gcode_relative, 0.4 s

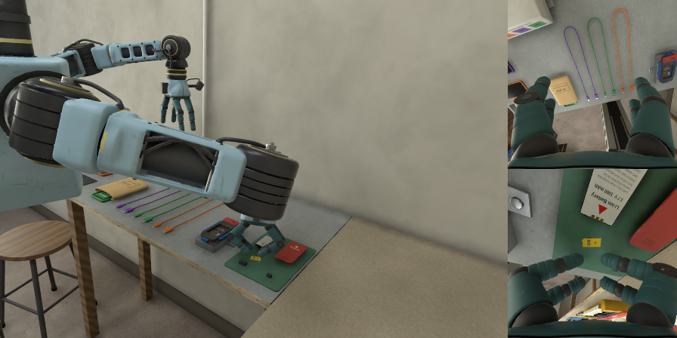R 432 -230 23, -26 -22 -94, 64 -77 0, 19, tips 19 -17 109, 19 17 109, -19 18 109, -19 -17 109. L 459 210 254, 0 0 -100, 0 -100 0, 112, tips 19 66 131, 19 -66 131, -19 -66 131, -19 66 131. Base. Camera 5 -716 474, 61 72 -34, 78 -63 6

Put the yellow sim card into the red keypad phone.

T1 G91 G1 X-0.4 Y1.4 Z-20.1 A2.4 B-2.6 C-0.1 S18.8
